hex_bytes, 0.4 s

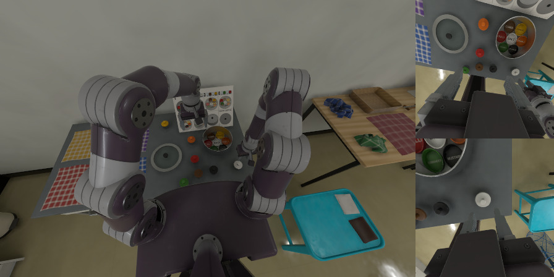R 199 727 326, 0 100 1, 99 0 17, 42. L -63 522 399, 0 100 0, 99 0 17, 94. Base. Head -10 58. Camera 1678, 0 85 53, 100 0 0

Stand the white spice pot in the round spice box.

7FE7F987D8008008008EC800800800800800800000800800800800800
